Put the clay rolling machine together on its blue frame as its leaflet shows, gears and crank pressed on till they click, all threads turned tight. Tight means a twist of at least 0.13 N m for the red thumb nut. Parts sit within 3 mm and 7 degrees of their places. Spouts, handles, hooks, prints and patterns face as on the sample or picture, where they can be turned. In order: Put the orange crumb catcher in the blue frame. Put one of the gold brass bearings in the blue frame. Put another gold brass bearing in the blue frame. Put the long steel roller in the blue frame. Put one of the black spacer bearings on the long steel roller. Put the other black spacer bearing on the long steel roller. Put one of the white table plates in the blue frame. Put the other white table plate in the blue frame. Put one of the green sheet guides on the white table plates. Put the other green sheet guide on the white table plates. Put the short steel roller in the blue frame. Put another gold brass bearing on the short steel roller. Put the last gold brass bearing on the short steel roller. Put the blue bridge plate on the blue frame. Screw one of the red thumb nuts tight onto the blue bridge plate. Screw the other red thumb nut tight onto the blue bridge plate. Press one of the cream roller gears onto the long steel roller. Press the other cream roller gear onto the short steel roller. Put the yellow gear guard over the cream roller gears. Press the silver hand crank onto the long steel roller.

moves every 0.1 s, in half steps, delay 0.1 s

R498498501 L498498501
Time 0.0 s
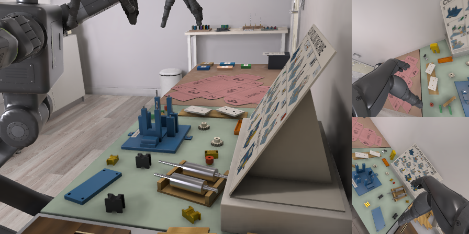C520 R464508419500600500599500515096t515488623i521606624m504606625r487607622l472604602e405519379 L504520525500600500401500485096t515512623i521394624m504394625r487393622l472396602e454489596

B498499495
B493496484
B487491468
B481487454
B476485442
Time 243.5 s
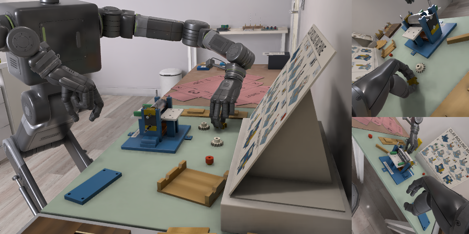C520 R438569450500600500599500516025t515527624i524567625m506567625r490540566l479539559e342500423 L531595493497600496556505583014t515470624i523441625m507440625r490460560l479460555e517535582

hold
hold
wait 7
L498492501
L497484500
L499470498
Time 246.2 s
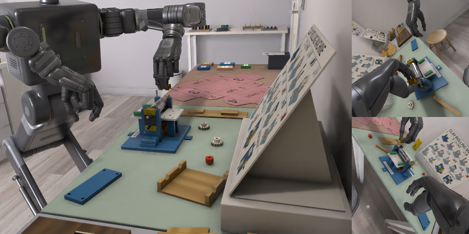C520 R438569450500600500599500516025t515527624i524567625m506567625r490540566l479539559e342500423 L487563495499600496528504596014t515470624i523441625m507440625r490459559l479462554e517519594

L498518501
L498504501500498500500
hold
hold
L497500500498498501500e499494498
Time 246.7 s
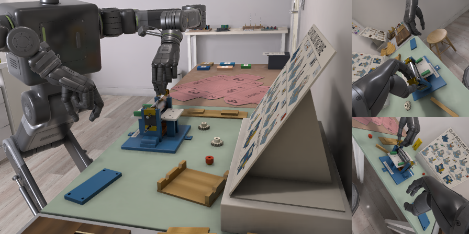C520 R438569450500600500599500516025t515527624i524567625m506567625r490540566l479539559e342500423 L487566495499600496527504596014t515470624i523441625m507440625r490459559l479462554e517520594

L496504498498496504500
L497504500500496503500
L500506500
L500506500
L498506501
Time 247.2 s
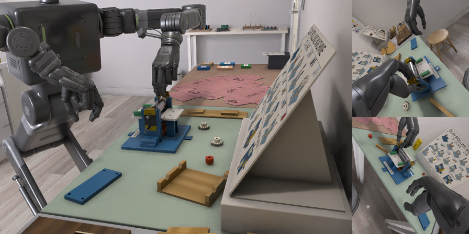C520 R438569450500600500599500516025t515527624i524567625m506567625r490540566l479539559e342500423 L487568494497600495524505597014t515470624i523441625m507440625r490459559l479462554e517520594

hold
hold
L500498503
hold
L498498501
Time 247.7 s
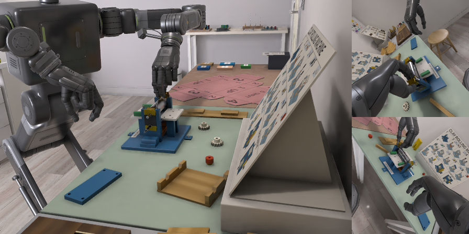C520 R438569450500600500599500516025t515527624i524567625m506567625r490540566l479539559e342500423 L487568494497600496524505597014t515469624i523441625m507440625r490459559l479462554e517520594

hold
L497498500
hold
hold
L498498501
L500498503
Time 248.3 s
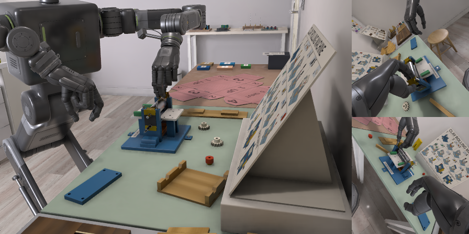C520 R438569450500600500599500516025t515527624i524567625m506567625r490540566l479539559e342500423 L486568494497600496525505597014t515470624i523441625m507440625r490459559l479462554e517520594

hold
L498498504
hold
L500500503
L500502500
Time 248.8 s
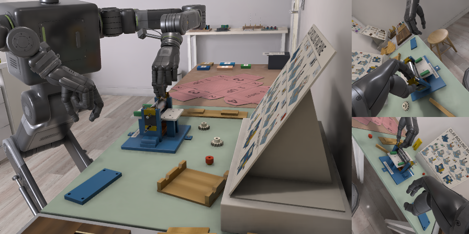C520 R438569450500600500599500516025t515527624i524567625m506567625r490540566l479539559e342500423 L486568495497600495525505597014t515470624i523441625m507440625r490459559l479462554e517520595

hold
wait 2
L498498501
L498500501
hold
hold
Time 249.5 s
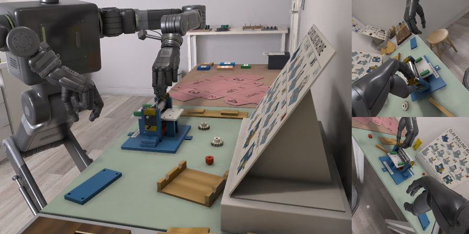C520 R438569450500600500599500516025t515527624i524567625m506567625r490540566l479539559e342500423 L487569495497600496525505597014t515470624i523441625m507440625r490459559l479462554e517520594

hold
Lt501489497i499506498m500505498
Lt501500500i500501500m500501500
Lt500501500i500499500m500499500
Lt500501500i500498500m500498500
Lt500501500i500498500m500497500
